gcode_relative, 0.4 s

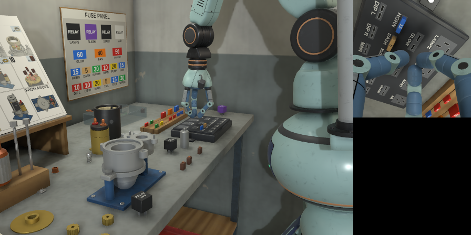R 332 -108 74, 1 0 -100, 100 0 1, 9, tips 0 -13 144, 9 9 144, -9 9 144. Base. Camera -36 836 329, 41 -88 -26, -91 -42 0

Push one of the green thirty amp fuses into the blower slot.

G91 G1 X79.6 Y18.1 Z-3.9 A0.1 B-0.1 C0.3 S17.8
M100 (thumb) 0.0 -3.0 1.8
M100 (index) 3.3 -0.5 1.4
M100 (middle) -4.3 -0.2 1.9
